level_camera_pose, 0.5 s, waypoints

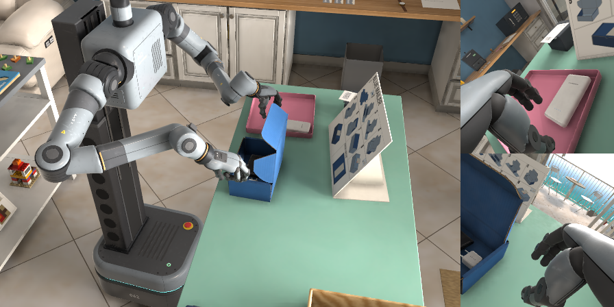R -15 1013 1113, 11 97 20, 99 -10 -7, 44, tips 16 17 124, 26 77 125, 6 77 124, -13 40 67. L 139 1095 1584, 12 99 10, -71 15 -69, 54, tips 17 -11 124, 27 -82 125, 6 -82 125, -13 -41 67. Base. Camera 1985, -1 64 77, 100 2 0
R496753528511597520599490493044t500500500i500500500m500500500r500500500 L535774646512599510429515431054t500500500i500500500m500500500r500500500 B500500500

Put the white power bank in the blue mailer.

Rm500500501 L557777654506598517473518405054m500501500r500500499
